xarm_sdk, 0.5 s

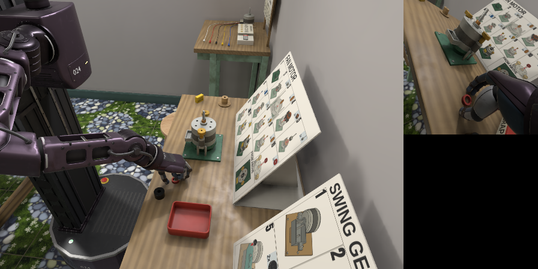R 466 -242 13, 3 2 -100, 86 50 3, 34, tips 13 16 104, 20 63 105, 6 62 105, -8 34 56, -18 33 50. Base. Camera 603 -724 578, -10 77 -63, 99 13 0
arm.set_servo_cartesian([465.6, -241.6, 12.9, 178.0, -0.2, 120.1])
arm.set_gripper_position(360)
arm.move_thumb(12.6, 15.9, 104.5)
arm.move_index(19.8, 62.7, 105.1)
arm.move_middle(5.5, 62.5, 105.3)
arm.move_ring(-8.0, 34.0, 55.6)
arm.move_little(-18.2, 33.0, 49.7)
base.move(0.0, 0.0, 0.0)

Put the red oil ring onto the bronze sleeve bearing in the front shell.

arm.set_servo_cartesian([465.2, -242.6, 11.9, 178.0, -0.1, 120.1])
arm.set_gripper_position(217)
arm.move_thumb(12.8, 26.4, 103.4)
arm.move_index(19.8, 55.6, 105.2)
arm.move_middle(5.5, 55.4, 105.4)
arm.move_ring(-8.0, 34.0, 54.6)
arm.move_little(-17.7, 33.1, 49.3)
base.move(0.1, 0.0, 0.0)
